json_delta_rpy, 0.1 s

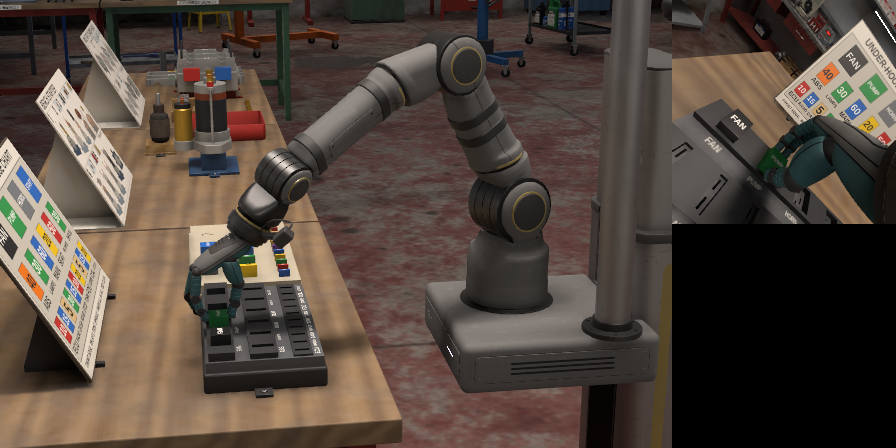R 530 168 55, -2 -1 -100, 100 2 -2, 23, tips 13 20 105, 20 56 105, 5 55 106. Base. Camera 534 1672 628, -11 -95 -29, -99 12 -1

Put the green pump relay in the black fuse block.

{"arm": {"position": {"x": 0.4, "y": 0.3, "z": 0.7}, "grip": 0.31}}
